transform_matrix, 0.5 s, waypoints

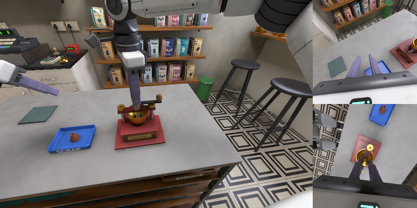R 500 -81 180, 0 0 -100, 100 4 0, 27. L 630 202 199, 51 -35 -79, -58 -82 0, 32. Base. Camera 150 -30 434, 73 -27 -63, -35 -94 0
right matrix: -0.037 0.999 -0.004 0.500 0.999 0.037 -0.001 -0.081 -0.001 -0.004 -1.000 0.180; gripper: 0.027
left matrix: 0.642 -0.575 0.507 0.630 -0.454 -0.818 -0.353 0.202 0.618 -0.004 -0.786 0.199; gripper: 0.032
base: 0.000 0.000 0.000

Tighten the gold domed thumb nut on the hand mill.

right matrix: -0.037 0.999 -0.004 0.500 0.999 0.037 -0.001 -0.081 -0.001 -0.004 -1.000 0.194; gripper: 0.040
left matrix: 0.642 -0.574 0.508 0.630 -0.451 -0.819 -0.355 0.202 0.620 -0.001 -0.785 0.199
base: -0.001 0.000 0.000
